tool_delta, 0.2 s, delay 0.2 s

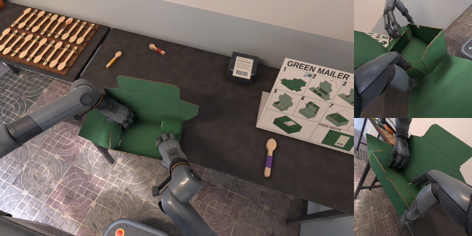R -39 799 283, -10 95 28, -31 -30 90, 96, tips 16 -10 123, 29 103 124, 6 103 125, -18 103 121. L -212 852 425, 10 99 9, -94 6 35, 0, tips 17 -39 122, 24 -53 125, 6 -51 124, -13 -49 120. Base. Camera 1659, 0 88 47, 100 0 0

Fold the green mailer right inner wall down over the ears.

R504509506500495514499t500500500i500500500m500499501r500500500 L502501511500502500500t502484494i499511496m500504498r500500500 B500500500
